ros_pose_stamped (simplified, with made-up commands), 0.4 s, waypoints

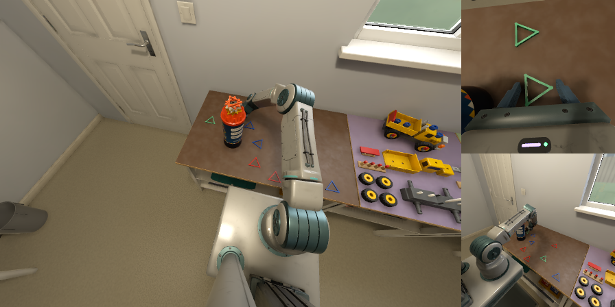R 656 324 756, 0 56 -83, 100 0 0, 73. Base. Camera -13 166 1538, 47 12 -87, 24 -97 0
pose: {position: {x: 0.6558, y: 0.3240, z: 0.7563}, orientation: {x: -0.676, y: -0.677, z: -0.205, w: 0.208}}
gripper: {position: 0.0732}
base: {forward: 0.0000, left: 0.0000, turn_left: 0.000}

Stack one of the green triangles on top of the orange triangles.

pose: {position: {x: 0.6558, y: 0.3243, z: 0.7559}, orientation: {x: -0.676, y: -0.677, z: -0.205, w: 0.207}}
gripper: {position: 0.0502}
